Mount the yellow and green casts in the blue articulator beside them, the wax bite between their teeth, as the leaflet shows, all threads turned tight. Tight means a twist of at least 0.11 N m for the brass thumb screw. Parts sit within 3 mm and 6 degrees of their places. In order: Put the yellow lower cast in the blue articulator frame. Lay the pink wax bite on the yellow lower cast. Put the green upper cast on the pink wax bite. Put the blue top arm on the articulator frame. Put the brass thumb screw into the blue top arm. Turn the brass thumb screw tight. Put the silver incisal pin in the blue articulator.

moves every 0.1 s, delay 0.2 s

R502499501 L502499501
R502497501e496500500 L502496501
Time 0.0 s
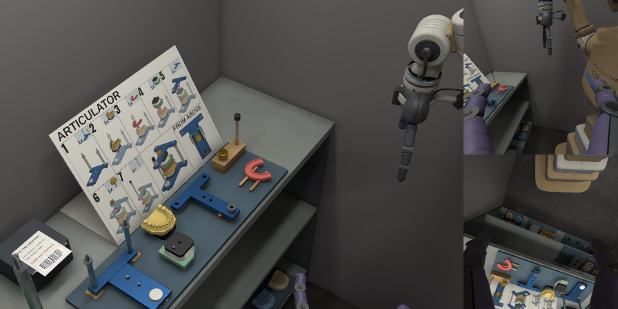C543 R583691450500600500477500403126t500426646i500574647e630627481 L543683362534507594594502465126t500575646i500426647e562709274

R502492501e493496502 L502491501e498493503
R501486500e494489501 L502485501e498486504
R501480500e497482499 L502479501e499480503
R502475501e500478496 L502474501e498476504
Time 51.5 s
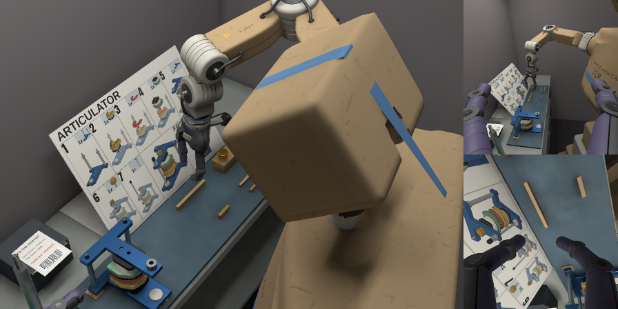C543 R480734485486599508551514415039t500472645i500528647e534642493 L439644345545507589589502455126t500575646i500426647e448671259

R529501553499469492500
R526505547499472493500
R521510539499477495500
R513516524500485497500
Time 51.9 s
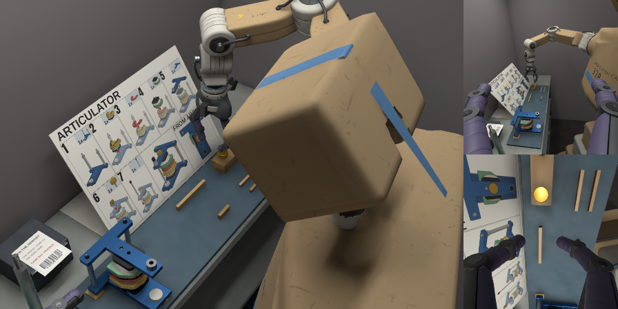C543 R492735507496600501584504445040t500472645i500528647e544644496 L439644345545507589589502455126t500575646i500426647e448671259

R507519512500492498500e491514500
R503513503
hold
hold
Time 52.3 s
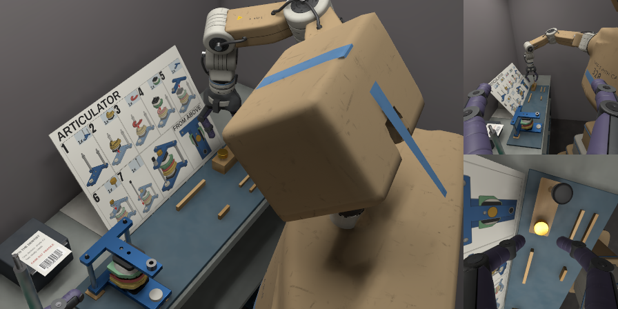C543 R497742516500600498592499462040t500472645i500528647e541648496 L439644345545507589589502455126t500575646i500426647e448671259

hold
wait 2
R500498498
R500498497
hold
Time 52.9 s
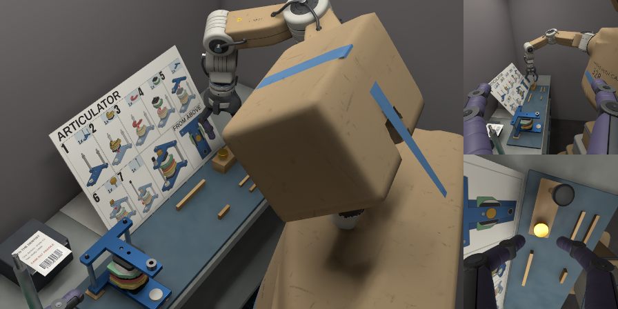C543 R497743516500600499592499462040t500472645i500528647e541649496 L439644345545507589589502455126t500575646i500426647e447671259

hold
hold
R501507499
R501516499501499500500i500499500e496513501
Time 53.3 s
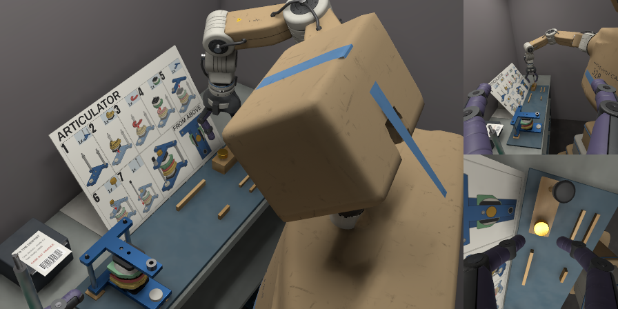C543 R497742516500600499592499462040t500472645i500528647e541649496 L439644345545507589589502455126t500575646i500426647e447671259

R501520499t500503500i500494499
R502519499t500499501i500499500
R501515499t500505499i500491498
R501512499t500504500i500496500
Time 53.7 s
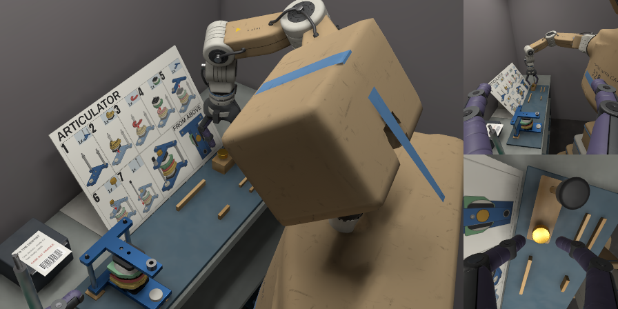C543 R497749516501600500593499462036t500473646i500526646e540653496 L439644345545507589589502455126t500575646i500426647e447672259

R501506499
R501501499t500503501i500497501
Rt500504501i500497501
Rt500504500i500496500
